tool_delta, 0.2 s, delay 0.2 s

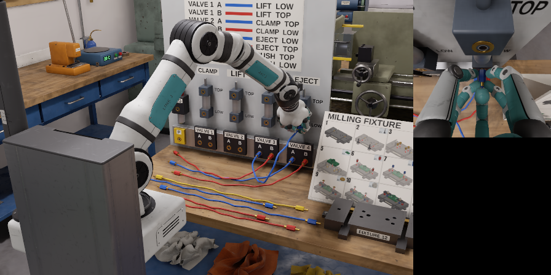R 300 608 1555, 30 78 56, 23 51 -83, 22, tips 0 -25 147, 24 -7 147, 6 10 146, 12 -17 93, -10 -3 145. Base. Camera 799, -1 38 93, 100 3 0

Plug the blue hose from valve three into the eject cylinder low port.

R499501499500500500504t500500500i500500500m505506500r500500501l492497500 B500500500
